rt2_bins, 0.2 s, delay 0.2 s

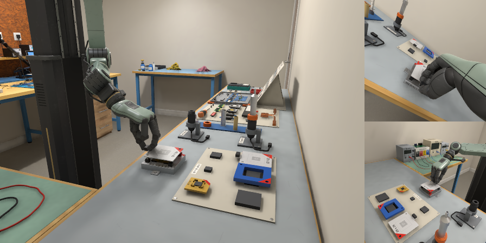R 400 -179 57, 19 1 -98, 98 0 19, 9, tips 19 41 148, 31 69 150, 8 70 150, -13 51 68. Base. Camera 798 -861 381, -35 89 -30, 93 37 0

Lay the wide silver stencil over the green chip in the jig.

0 128 128 124 128 128 128 255 128 128 128 128 128 128 128 128 128 128 128 128 128 128 128
